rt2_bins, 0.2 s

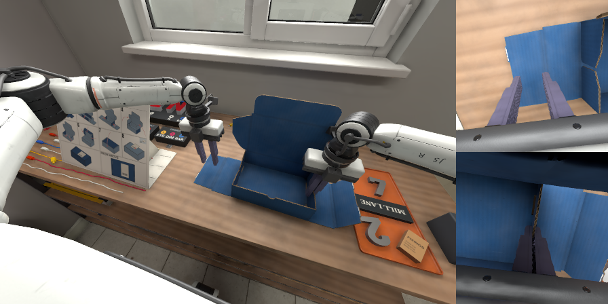R 488 -147 814, 1 0 -100, -2 -100 0, 2. L 493 213 840, 0 -10 -100, -2 -100 10, 37. Base. Camera 146 26 1276, 67 22 -71, 32 -95 0

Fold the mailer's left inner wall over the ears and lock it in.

0 128 128 128 128 128 128 255 128 145 118 126 129 128 182 128 128 128
